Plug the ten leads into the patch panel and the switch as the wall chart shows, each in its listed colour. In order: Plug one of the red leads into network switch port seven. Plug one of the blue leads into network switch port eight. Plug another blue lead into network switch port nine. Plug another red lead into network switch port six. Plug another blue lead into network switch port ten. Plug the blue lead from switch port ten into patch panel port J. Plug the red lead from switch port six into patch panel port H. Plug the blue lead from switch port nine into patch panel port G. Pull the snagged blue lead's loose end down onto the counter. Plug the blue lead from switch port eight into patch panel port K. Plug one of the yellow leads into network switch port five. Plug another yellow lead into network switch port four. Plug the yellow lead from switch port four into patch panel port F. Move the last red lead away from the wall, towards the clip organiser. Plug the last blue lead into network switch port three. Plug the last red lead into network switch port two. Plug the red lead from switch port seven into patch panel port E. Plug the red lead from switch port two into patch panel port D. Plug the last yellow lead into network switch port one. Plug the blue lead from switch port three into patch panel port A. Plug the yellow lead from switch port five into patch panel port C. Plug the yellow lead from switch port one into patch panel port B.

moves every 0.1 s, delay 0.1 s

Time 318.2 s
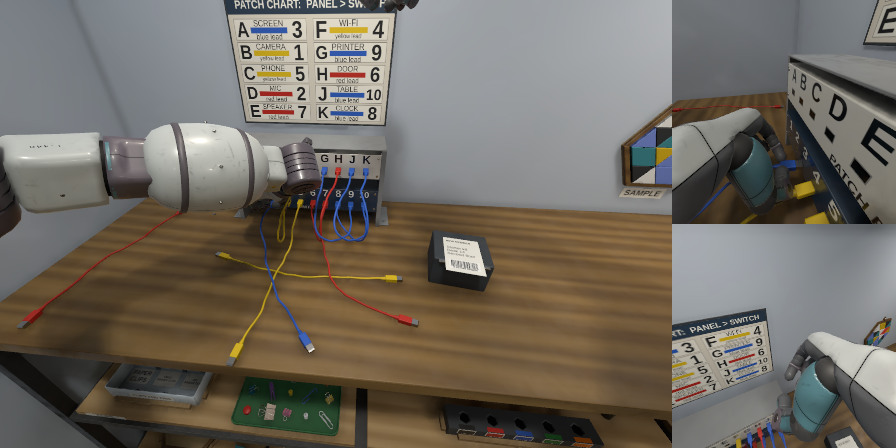C535 R517491394462584539571500570014t524534633i526582636m509554593e611489302 L451599414500585552600505492001t523458634i527429637m509444578e396531311 E495534

Lt505477487i505523485
hold
hold
L500501500t505477488
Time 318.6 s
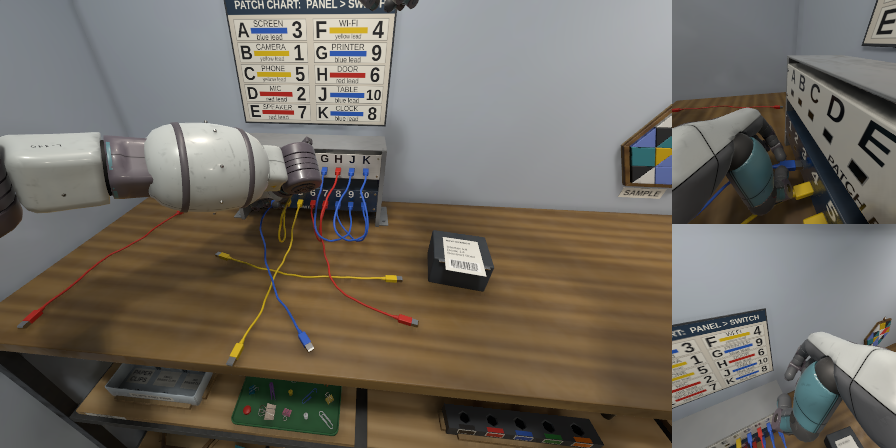C535 R517490394462584539571500570014t524534633i526582636m509554593e611490302 L451599415500585553600505492001t522458633i527430637m509444578e396531311 E495534

L500500497
L500500497
L500500498t504480490i504520488
Lt504481490i504519488
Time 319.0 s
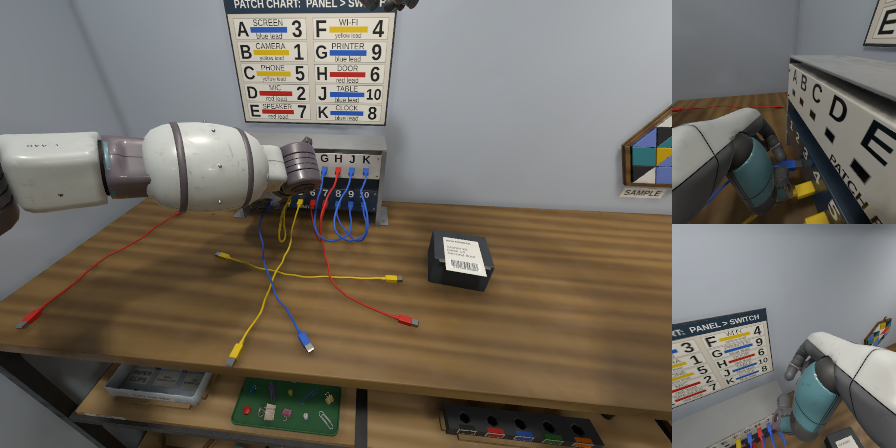C535 R517491394462584539571500570014t524534633i526582636m509554593e611489302 L451599414500585553600505492001t523458634i527430637m509444578e395531310 E495534

Lt504479489i504521487
Lt504476487i505523485
hold
hold
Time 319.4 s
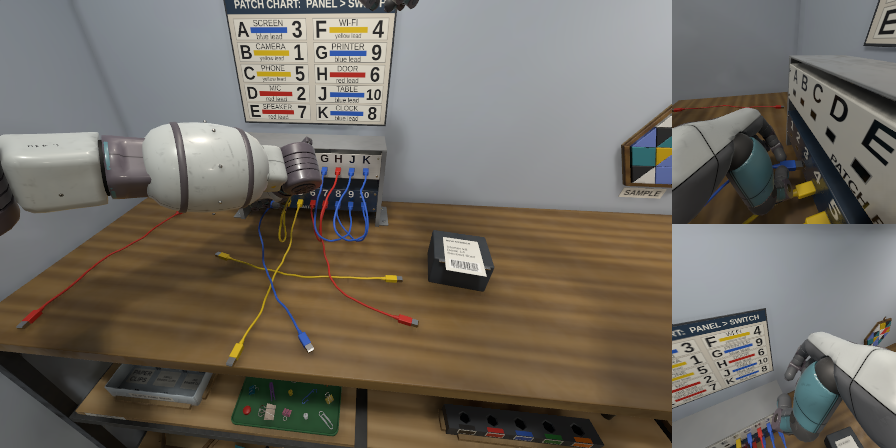C535 R517491394462584539571500570014t524534633i526582636m509554593e611489302 L451599413500585553600505493001t523458634i527430637m509444578e395531310 E495534

L501498498501500500500
L502496497502499501500
hold
Lt504480490i504520488
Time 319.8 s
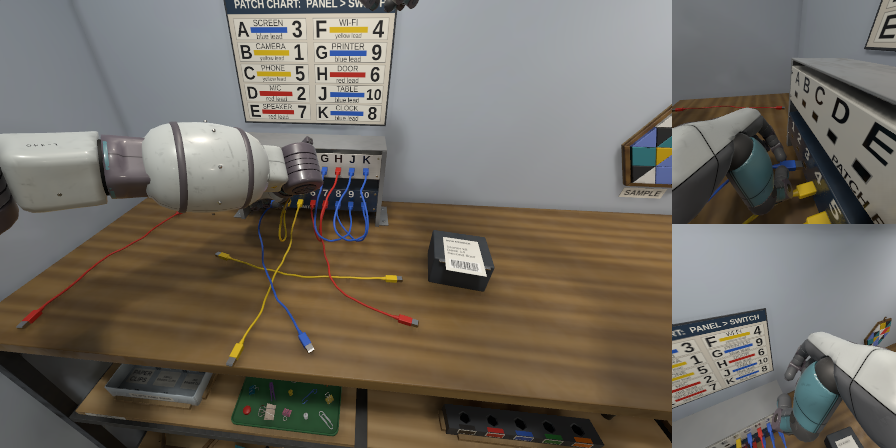C535 R517491394462584539571500570014t524534633i526582636m509554593e612489302 L451598413499584554600506494001t523458634i527429637m509444578e395531310 E495534

Lt503484492i503516490m500499498
Lt502488495i502512493
Lt503488495m500500499
Lm500500501
hold
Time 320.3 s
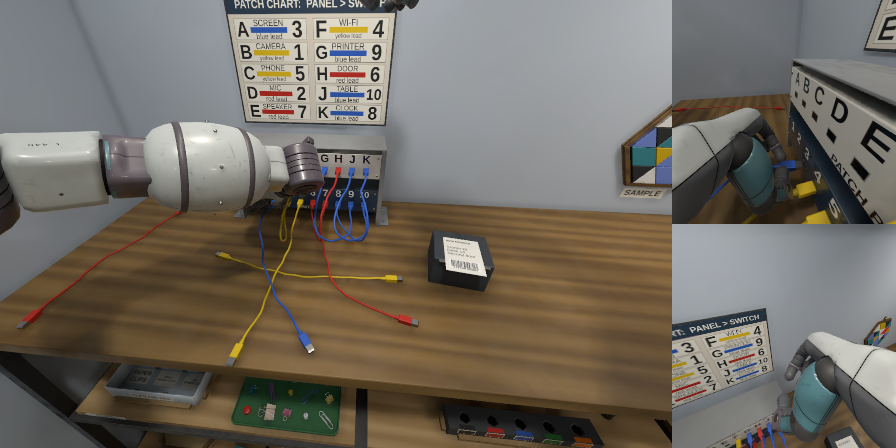C535 R517491394462584539571500570014t524534633i526582636m509554593e611489302 L451598413498584554600506494001t523458634i527430637m509443577e396530310 E495534

hold
L500500502
L500500504
L500500506500499500500
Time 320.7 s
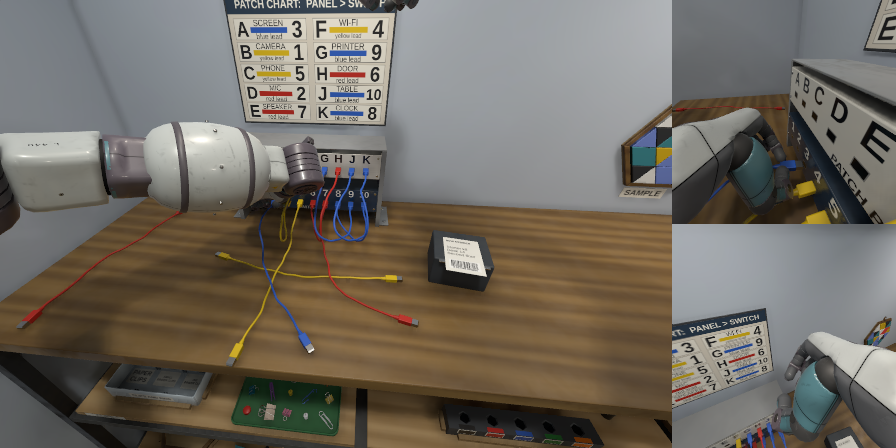C535 R517491394462584539571500570014t524534633i526582636m509554593e611489302 L451598413498584554600506494001t523458634i527430637m509443578e396530311 E495534

L500500506
L500499505
L501499502t503486494i503513493m500501501
Lt503484492i503515491
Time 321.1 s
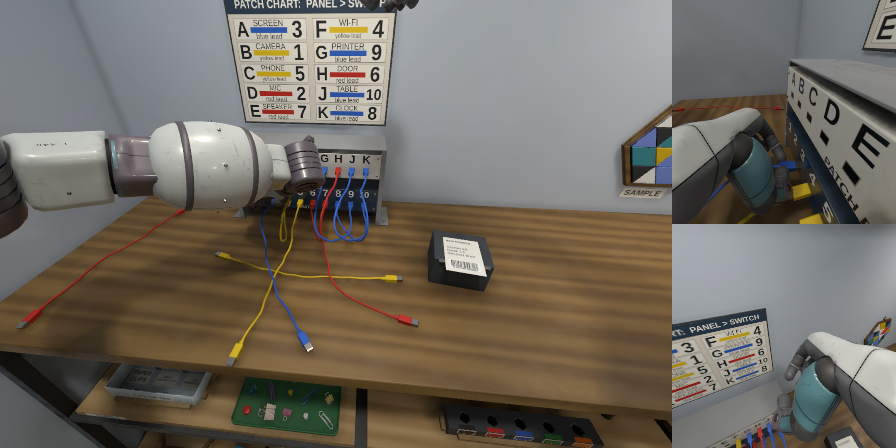C535 R517491394462584539571500570014t524534633i526582636m509554593e611489302 L451598415498584554600506495001t523458634i527430637m509443578e397531311 E495534

Lt503482491i503517490
Lt504480490i504519488
Lt503483492i503517490
Lt504481490i502519488
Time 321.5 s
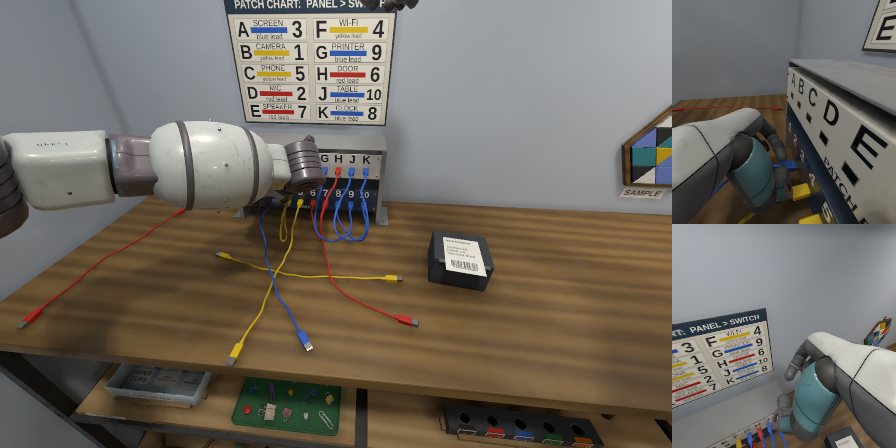C535 R517491394462584539571500570014t524534633i526582636m509554593e611489302 L451598415498584554600506495000t523458634i529430637m509444579e397531311 E495534

Lt504484492i503516491m500499499
Lt503485493i502515491
Lt504483491i503517489
L500501502501500500500t504484492i503516491
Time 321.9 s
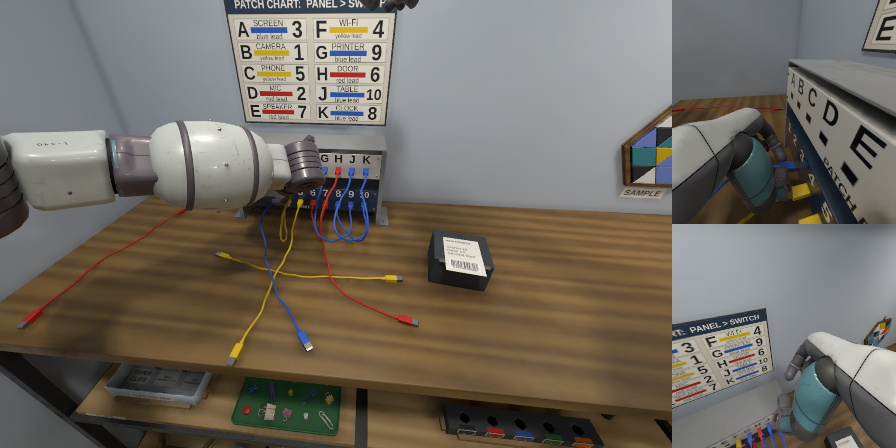C535 R517491394462584539571500570014t524534633i526582636m509554593e611489302 L451598415498584554600506495001t522458634i527429637m509444578e397531311 E495534

L501502505502499499500t504487494i503513493
L501502505502498499500i503514492
Lt504484493i502516491
L501501503t504482491i502518489m500501501
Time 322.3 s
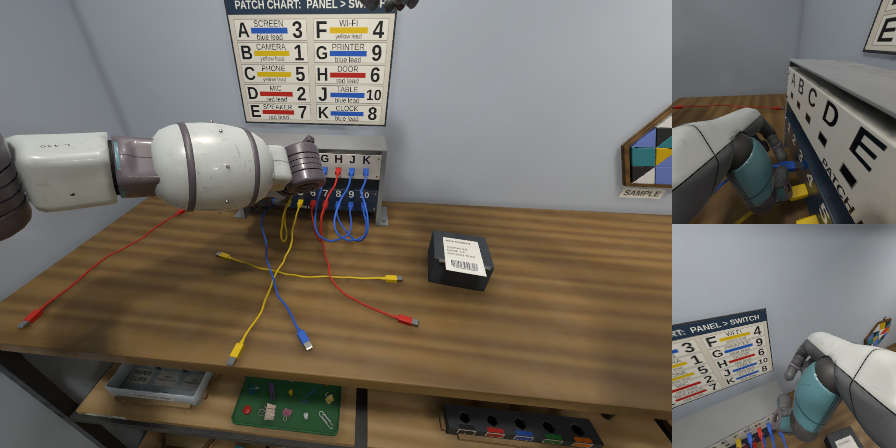C535 R517490394462584539571500570014t524534633i526582636m509554593e612489302 L451598416498583556600505496001t522458634i528430637m509443578e398531312 E495534

Lt505480490i504520488
Lt505478488i504522486
Lt506477488i504523485
Lt506477487
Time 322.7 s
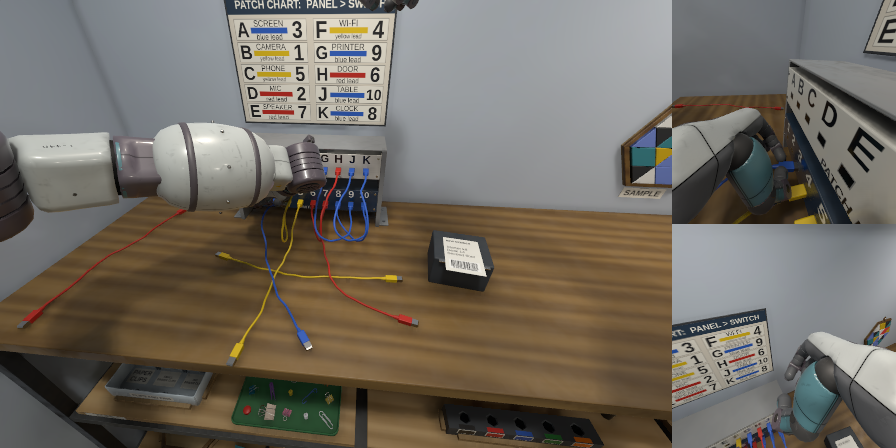C535 R517490394462584539571500570014t524534633i526582636m509554593e612489302 L451598416498583556600505496000t521458634i527429637m509444579e398531312 E495534

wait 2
Lt506480489i504519487m500500502
L501500501t505491495i502507494m500501507
Lt503501499i499496498m500501511
Lt503504500i499493499m499499509
L500500498499499500500t502505500i498492499m499500507
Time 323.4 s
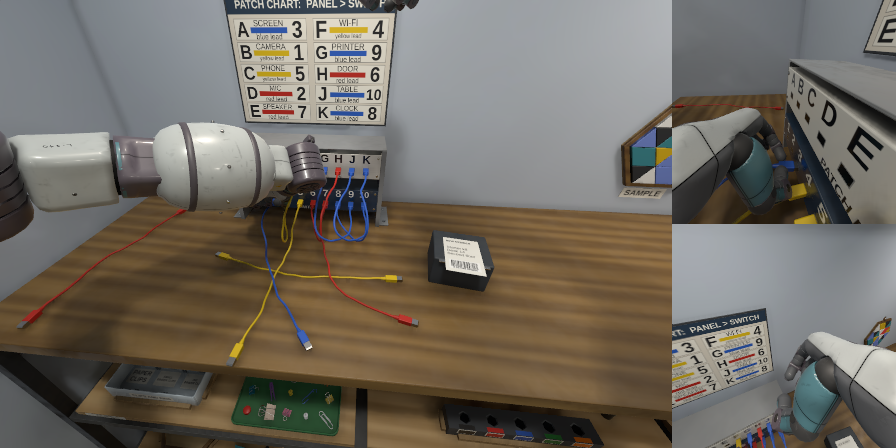C535 R517491394462584539571500570014t524534633i526582636m509554593e611489302 L452598416498583556600505496000t522457633i527428636m509446585e398531312 E495534

L501502493499497499500t502505501m500500503
L502503490499495499500i500499500
L502504489498495499500t500501500m500500501
L501502492499497499500t499499500
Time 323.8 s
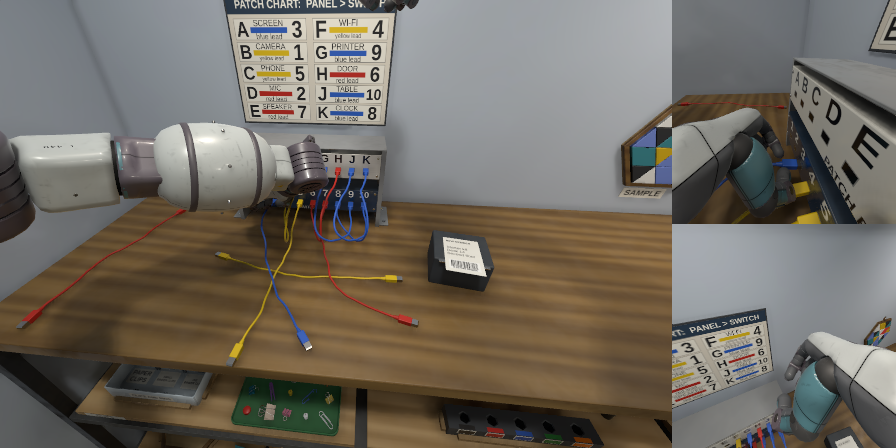C535 R517491394462584539571500570014t524534633i526582636m509554593e611489302 L452599414497583555600504500009t525463633i526421635m509445592e398532312 E495534

L500501496
hold
hold
hold
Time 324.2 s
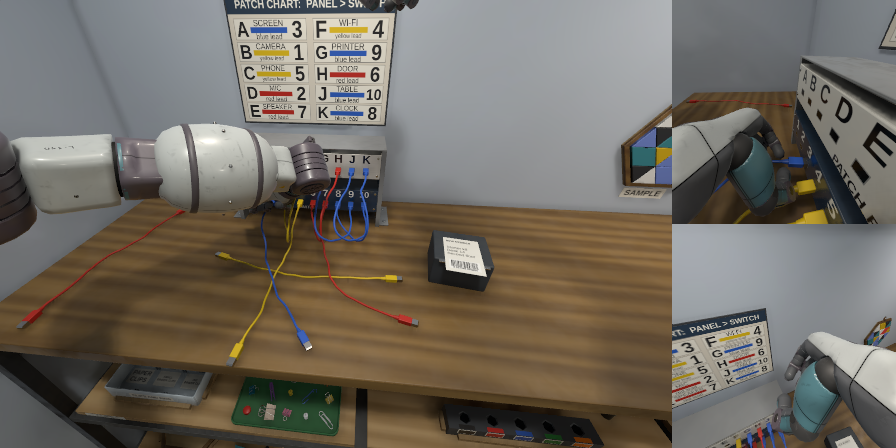C535 R517491394462584539571500570014t524534633i526582636m509554593e611489302 L452599412496584554600503503008t524462633i526422635m508445592e398532312 E495534

Lt499496500i500504500
Lt500496500i501505500
Lt500496500i501505500
Lt500497500i501505500
Lt500497500i500505500
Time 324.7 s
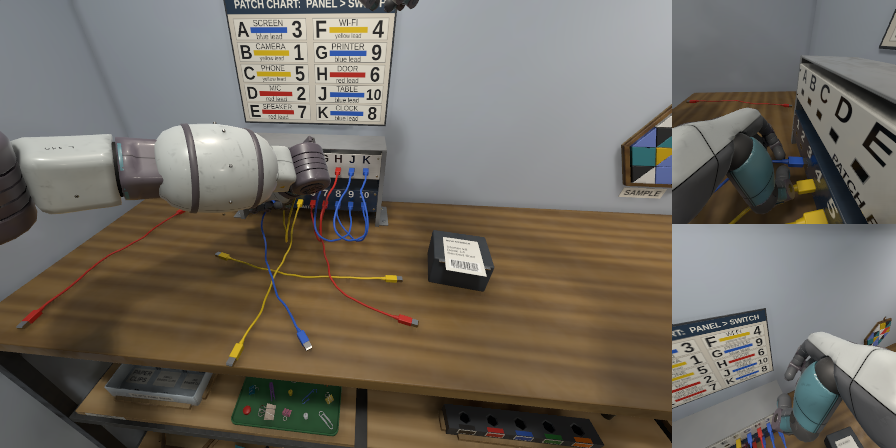C535 R517491394462584539571500570014t524534633i526582636m509554593e611489302 L452599412496584554600503503002t524458634i527426635m508445592e398532312 E495534

Lt500496500i500505500
Lt500496499i500505500
Lt500495499i501505500
Lt500495499i501505499
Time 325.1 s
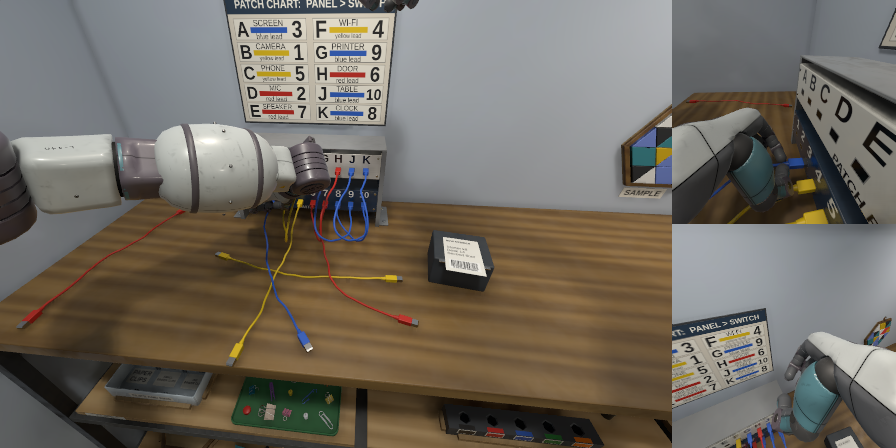C535 R517491394462584539571500570014t524534633i526582636m509554593e611489302 L452599412496584554600503503000t524455634i527432636m508445592e398532312 E495534

Li501505499
Lt500499499i500502499
Lt501490494i502510494m500500498
Lt502482490i503517489m500501496
Lt503478487i504520486
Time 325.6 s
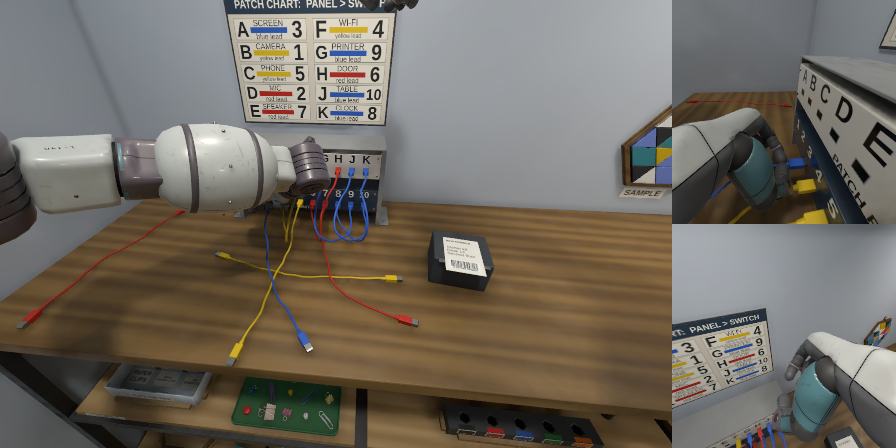C535 R517491394462584539571500570014t524534633i526582636m509554593e611489302 L452599412496584554600503503000t525453634i528435636m508445592e398532312 E495534

L501501502t502480489i503518488m500500496
L501502505t502484491i503514491m500500496
L501502507t502483491i503515491m500500496
L501502509t503481489i504517489m500500496
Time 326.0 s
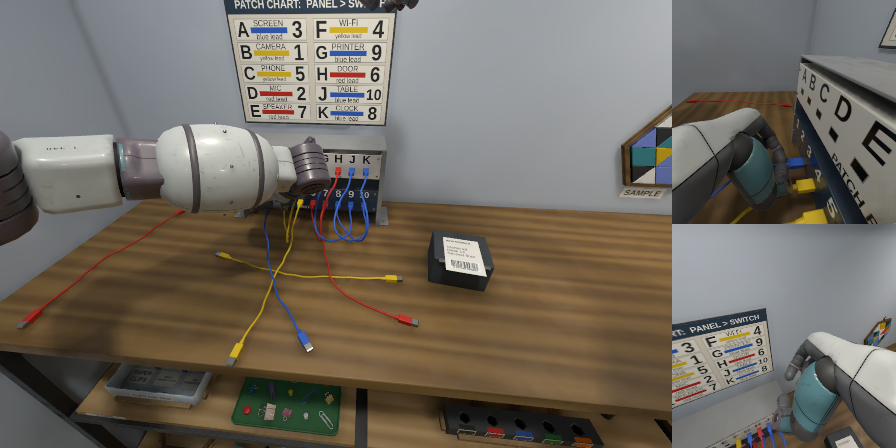C535 R517491394462584539571500570014t524534633i526582636m509554593e611489302 L452599412496584554600503503000t524452633i528436635m508446587e399532312 E495534

L501503511t503479487i504519487m500500496
L501504512t503478487i504520486m500500496
L501503511499499500500m500500496
Lm500499497
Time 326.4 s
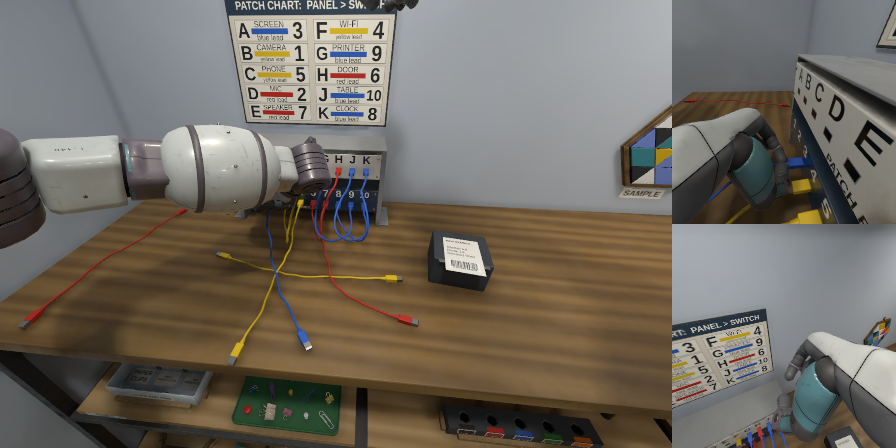C534 R517490394462584539571500570014t524534633i526582636m509554593e612490302 L453600414496584554600503503000t524452633i528435635m508446582e400533313 E495534

hold
Lm500499499
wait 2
L500501504t503480488i504519488
L500500500t502490493i502509493m500501504
